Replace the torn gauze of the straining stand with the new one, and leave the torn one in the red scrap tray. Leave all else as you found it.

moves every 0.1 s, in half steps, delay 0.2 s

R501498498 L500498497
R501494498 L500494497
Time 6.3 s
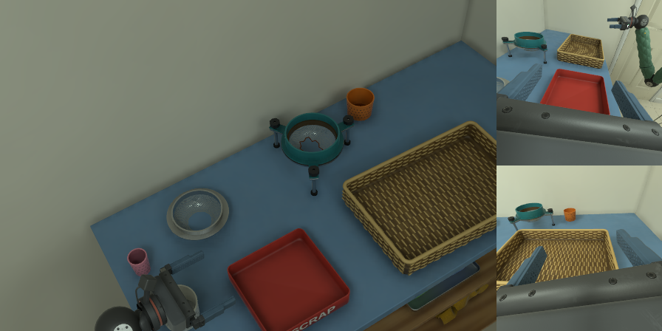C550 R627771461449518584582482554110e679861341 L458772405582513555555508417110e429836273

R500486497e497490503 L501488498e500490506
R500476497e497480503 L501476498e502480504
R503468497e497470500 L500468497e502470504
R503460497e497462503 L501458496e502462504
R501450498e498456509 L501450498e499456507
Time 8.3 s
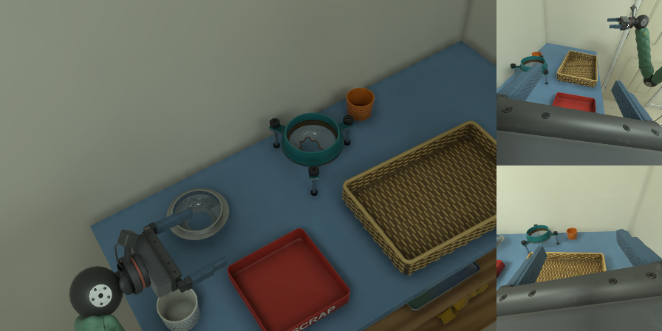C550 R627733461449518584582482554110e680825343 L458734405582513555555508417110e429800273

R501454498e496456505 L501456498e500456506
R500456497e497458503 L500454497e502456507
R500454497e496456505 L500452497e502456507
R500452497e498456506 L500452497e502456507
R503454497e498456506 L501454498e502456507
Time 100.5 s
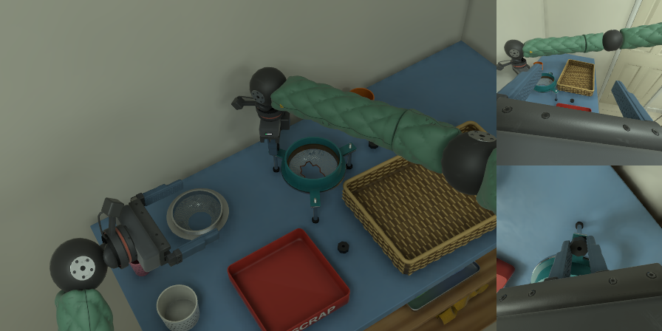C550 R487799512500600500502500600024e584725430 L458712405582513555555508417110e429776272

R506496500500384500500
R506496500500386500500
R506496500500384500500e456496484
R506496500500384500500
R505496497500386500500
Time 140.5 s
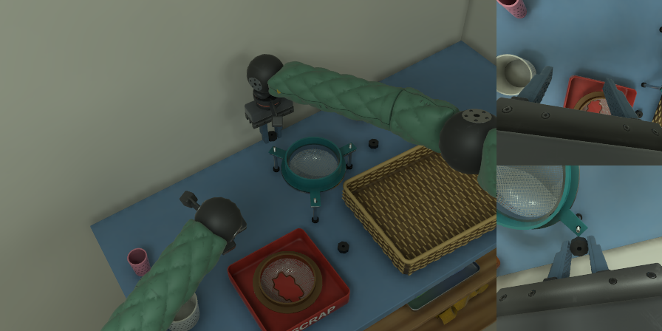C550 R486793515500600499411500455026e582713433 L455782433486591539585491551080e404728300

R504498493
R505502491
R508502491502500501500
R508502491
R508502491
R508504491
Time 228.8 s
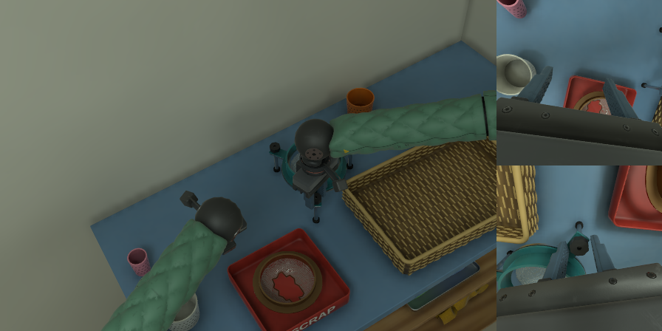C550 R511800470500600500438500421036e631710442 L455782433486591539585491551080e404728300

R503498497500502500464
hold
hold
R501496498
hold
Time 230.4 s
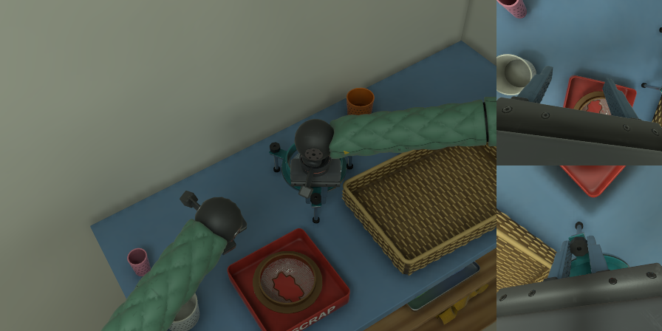C550 R511800470500600500402500518026e632715441 L455782433486591539585491551080e404728299

R501496498500604500500
R501496498500604500500
R501496498500606500500
R501496498500604500500
R501496498500606500500
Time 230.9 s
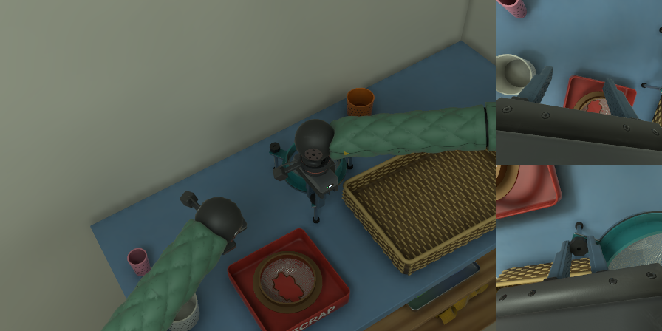C550 R511800470500600500457500590026e632719440 L455782433486591539585491551080e404728300

R501496498500606500500
R501496498500604500500
R501496498500606500500
R501496498500604500500
R501498498500606500500
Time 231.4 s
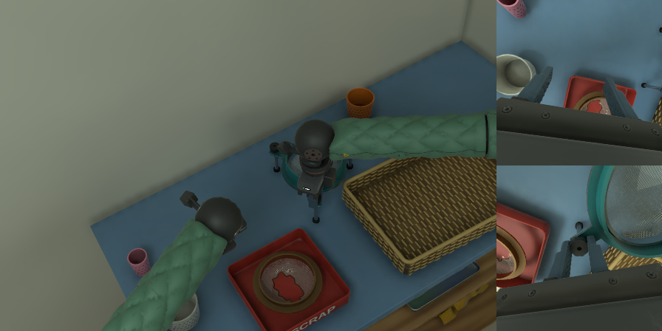C550 R511801469500600500549500587026e633724438 L455782433486591539585491551080e404728300

R501496498499592502500
R501496498499568502500e483514496
R501496498500548500500
R501496498500542500500
R501496498500542500500
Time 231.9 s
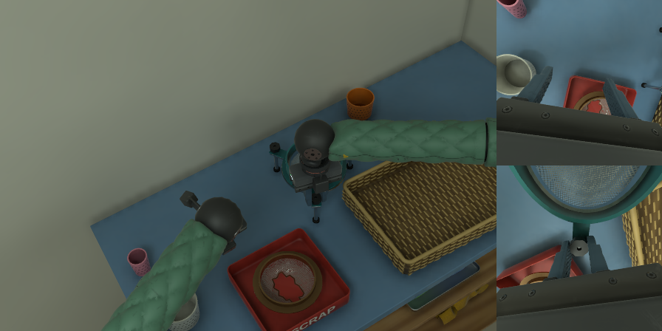C550 R511801469500600500597500524026e633729436 L455782433486591539585491551080e404728300

R503496500500540500500
R503496500500540500500
R503496500500540500500
R503496500500540500500
R501496498500542500500
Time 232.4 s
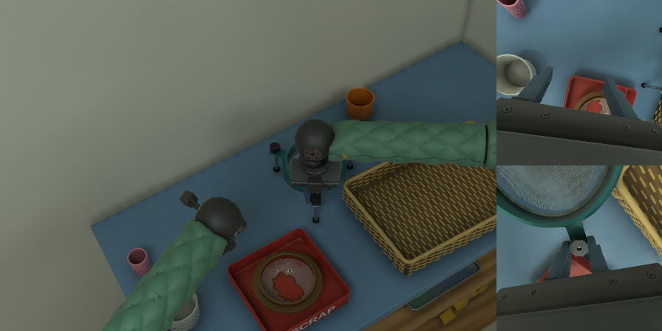C550 R511801470500600500599500486026e633731435 L455782433486591539585491551080e404728300

R501496498500542500500
R501496498500540500500
R503496500500534500500
R501496498502524501500
R501496498502516501500
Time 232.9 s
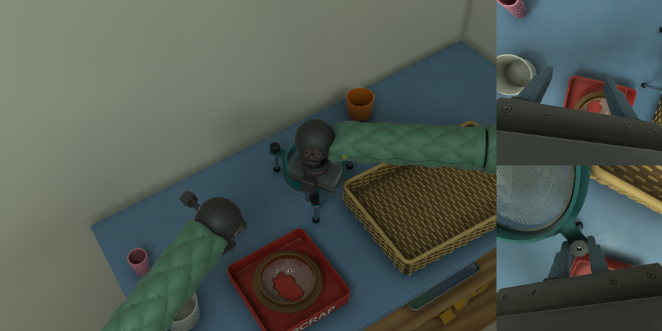C550 R511801470500600500587500451026e633734434 L455782433486591539585491551080e404728300

R501496498500514500500
R501496498500514500500
R500496497500514500500
R500496497500514500500
R501496498500500500500
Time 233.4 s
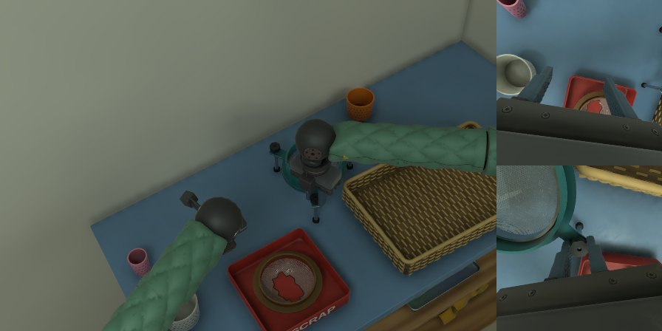C550 R511801470500600500578500437024e633735433 L455782433486591539585491551080e404728300

hold
hold
hold
hold
R503496508
R503496518
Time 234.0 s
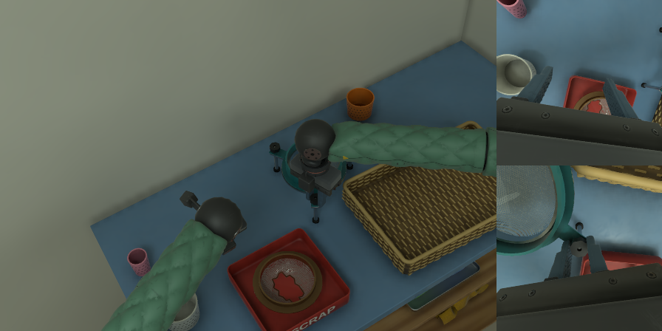C550 R511801470500600500576500435024e633735433 L455782433486591539585491551080e404728300

R502496531
R503498539
R505498544
R505498546
R504496548
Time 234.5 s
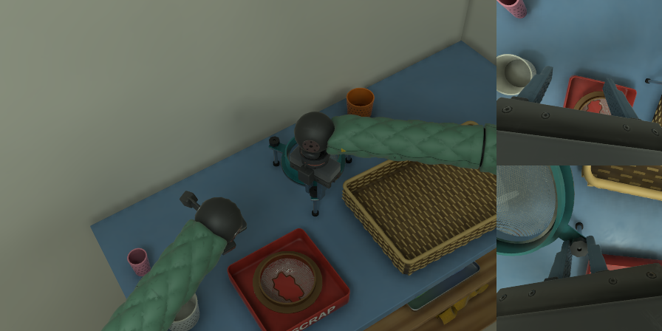C550 R511801476500600500577500436024e631734434 L455782433486591539585491551080e404728300

R504496548
R503496542
R504496535
R504496527
R504496520
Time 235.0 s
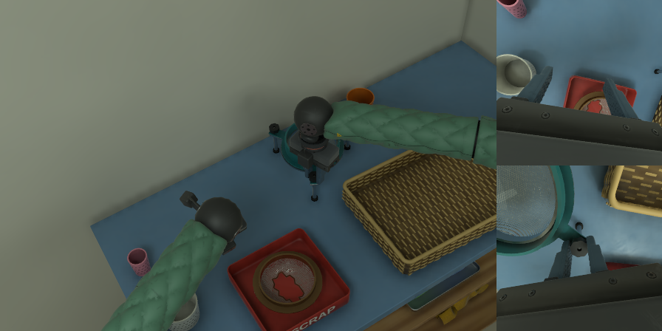C550 R512801488500600499577500436024e627732435 L455782433486591539585491551080e404728300

R504496511
hold
hold
R503496497500500500500
hold
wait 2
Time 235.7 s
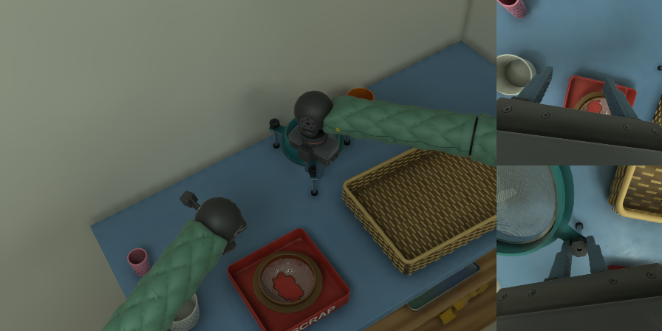C550 R512801491500600500577500436024e626732435 L455782433486591539585491551080e404728300

R503496497500500500518
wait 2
R501496498
hold
R502478501
R502454501502498501500
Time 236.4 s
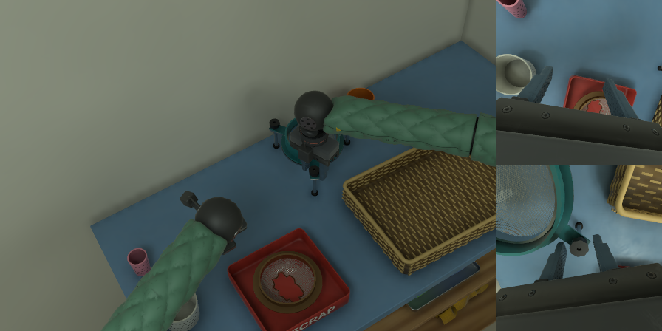C550 R512800491500600500577500436042e626732435 L455782433486591539585491551080e404728299

R506436500506492502500
R510432495512486505538
R526440485515480507500
R545454475519474508500
R561464465522472508500
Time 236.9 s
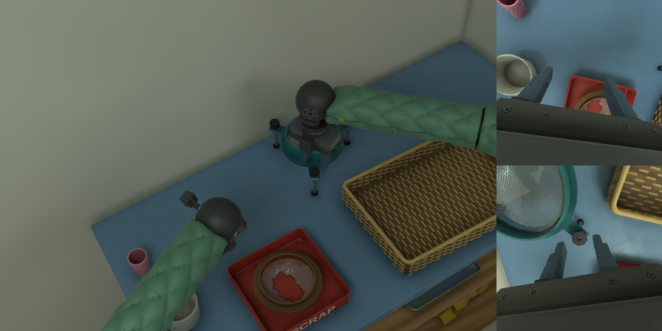C550 R513789491498600504580504440042e630727437 L455782433486591539585491551080e404728300

R568470461520472507500
R568474458522472505500
R569474459523472504500
R565474461523474504500
R557474464519476503500
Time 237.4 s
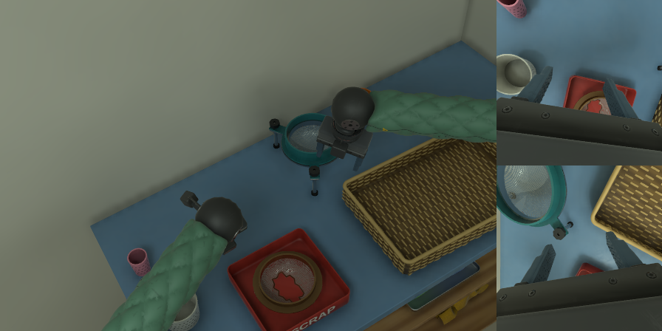C550 R527781483489597521591518463080e655724435 L455782433485591539585491551080e404728299

R547480469516480500500
R535484477513486500500
R521490484507492501500
R511494491503496500500
R502496494
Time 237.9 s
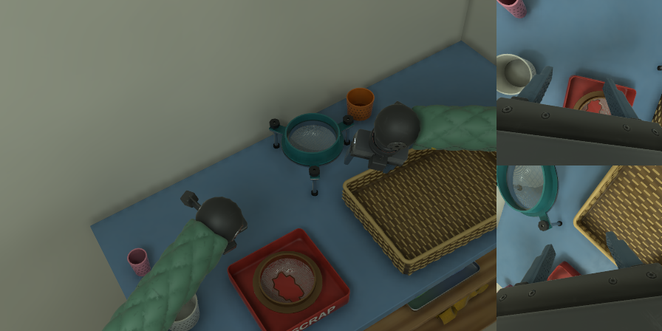C550 R541775474481592534596525486080e675720431 L455782433485591539585491551080e404728300

hold
hold
hold
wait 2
R500496497
hold
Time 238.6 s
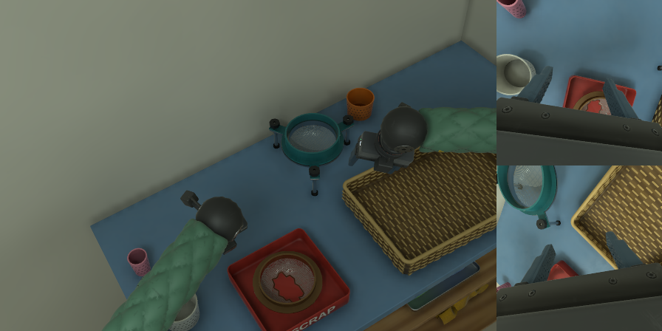C550 R542775473481592535596525488080e677719430 L456782433485591539585491551080e404728300

R498496496
hold
R500496497
hold
hold
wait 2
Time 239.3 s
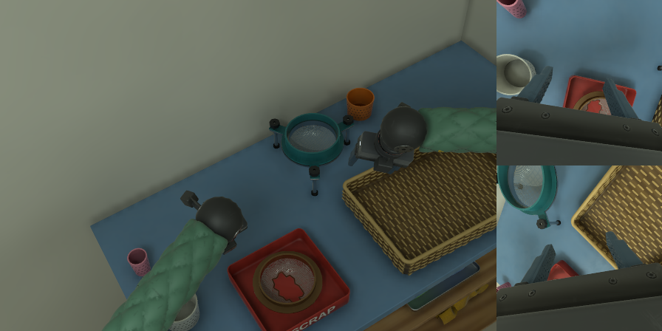C550 R542775473481592535596525488080e677719430 L455782433485591539585491551080e404728300

hold
hold
hold
hold
hold
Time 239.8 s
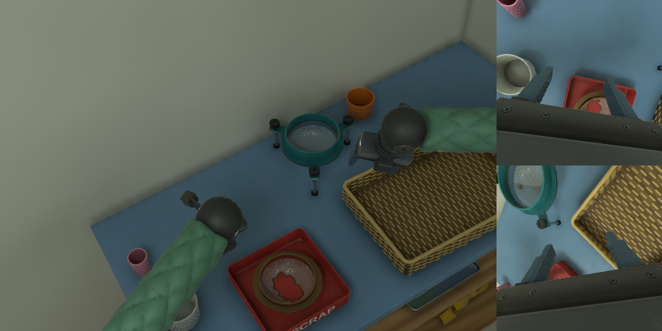C550 R542775473481592535596525488080e677719430 L455782433485591539585491551080e404728300

done
